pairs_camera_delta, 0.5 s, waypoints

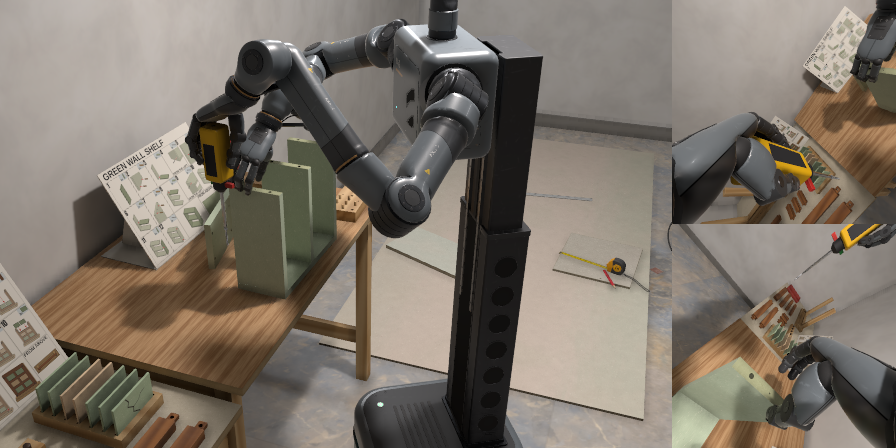R -202 -101 1777, -23 78 58, -41 46 -79, 50, tips 17 14 124, 27 80 125, 6 80 125, -16 80 121. L -222 -125 1403, -8 95 29, 86 21 -47, 35, tips 17 -21 123, 26 -72 125, 6 -73 125, -14 -67 121. Base. Camera 1092, -1 -88 -48

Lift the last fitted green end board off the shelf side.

R: position x=-4 y=+42 z=+37 rotation rx=-1.1 ry=+0.1 rz=-1.3 grip=+1 thumb thumb_x=+0 thumb_y=-1 thumb_z=+0 index index_x=+0 index_y=+0 index_z=+0 middle middle_x=+0 middle_y=+0 middle_z=+0 ring ring_x=+0 ring_y=+0 ring_z=+0 | L: position x=+0 y=-1 z=+0 grip=-15 thumb thumb_x=+7 thumb_y=-55 thumb_z=-31 index index_x=-3 index_y=+35 index_z=-14 middle middle_x=+0 middle_y=+20 middle_z=-7 ring ring_x=+0 ring_y=+8 ring_z=-3 | base forward=+0 left=+0 turn_left=+0.0
